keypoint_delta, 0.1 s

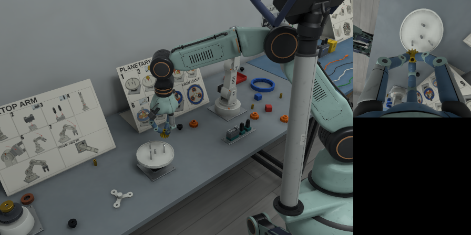R -48 632 823, 0 100 0, -60 0 80, 11, tips 0 -14 146, 14 7 146, -10 6 145. Base. Camera 1586, -1 58 82, 100 1 0

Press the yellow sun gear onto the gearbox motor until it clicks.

R474514481490500509503500491t501513493i484490491m513493493
